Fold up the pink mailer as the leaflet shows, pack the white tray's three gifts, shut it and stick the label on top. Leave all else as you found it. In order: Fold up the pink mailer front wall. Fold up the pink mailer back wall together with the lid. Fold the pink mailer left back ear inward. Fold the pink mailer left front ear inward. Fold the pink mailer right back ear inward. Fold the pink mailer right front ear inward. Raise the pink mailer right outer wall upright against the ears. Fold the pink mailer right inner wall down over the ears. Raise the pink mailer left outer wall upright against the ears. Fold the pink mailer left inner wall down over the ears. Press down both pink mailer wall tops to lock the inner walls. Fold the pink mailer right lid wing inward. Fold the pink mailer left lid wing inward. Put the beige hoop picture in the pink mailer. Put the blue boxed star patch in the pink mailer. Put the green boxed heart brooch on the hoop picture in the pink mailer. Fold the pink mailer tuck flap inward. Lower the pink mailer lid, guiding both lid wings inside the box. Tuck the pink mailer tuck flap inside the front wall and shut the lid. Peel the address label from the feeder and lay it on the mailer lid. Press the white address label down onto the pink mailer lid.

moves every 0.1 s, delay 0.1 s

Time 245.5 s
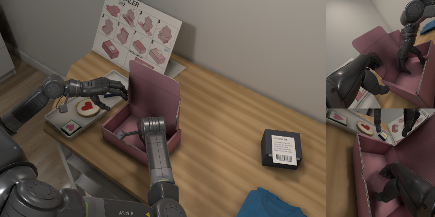C548 R478759446500600500475500597060t515512624i521587625m504588625r487589622l473589609e496710346 L450733471557582507418557492068t515494624i522410626m504412626r488412622l473412609e339735436

L481499525499516500500i499500500
L477497522499515500500i499501500
L476496512500511500500
L479495503
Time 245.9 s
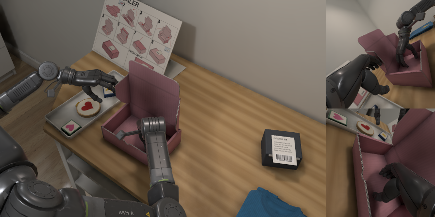C548 R478759446500600500475500597060t515512624i521586625m504588625r487589622l473589609e496710346 L441732479557582494419557509068t515494624i521411625m504412626r488412622l473411609e332727447

L486497497i500501500
L494498497
hold
hold
